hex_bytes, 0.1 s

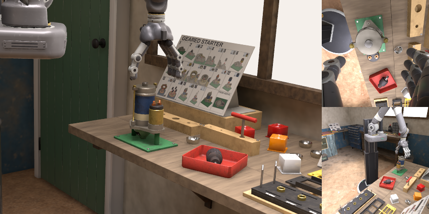R -5 322 1848, 2 100 1, 88 -2 47, 137, tips 0 -82 176, 30 78 178, 0 79 178, -30 78 178. Base. Camera 1382, 1 23 97, 100 -5 0

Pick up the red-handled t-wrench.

7528EE8237D17FA7CA35F8008218018007C87FF8007C58028007D07FF800800800
